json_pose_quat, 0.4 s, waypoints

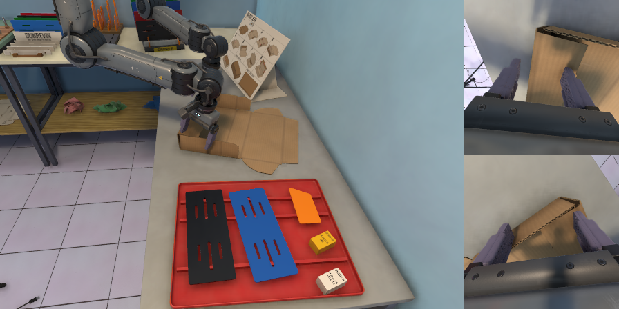R 314 -215 67, -24 0 -97, -91 34 23, 94. L 264 34 79, -25 0 -97, 97 2 -25, 64. Base. Camera 555 -939 657, -12 74 -66, 98 20 5
{"right": {"position": [0.314, -0.215, 0.067], "rotation": [0.100, 0.571, -0.812, -0.072], "gripper": 0.094}, "left": {"position": [0.264, 0.034, 0.079], "rotation": [0.090, -0.695, -0.707, 0.092], "gripper": 0.064}, "base": [0.000, 0.000, 0.000]}

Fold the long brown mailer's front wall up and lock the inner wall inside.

{"right": {"position": [0.312, -0.215, 0.063], "rotation": [0.097, 0.570, -0.813, -0.063]}, "left": {"position": [0.251, 0.034, 0.035], "rotation": [0.091, -0.695, -0.707, 0.092]}}
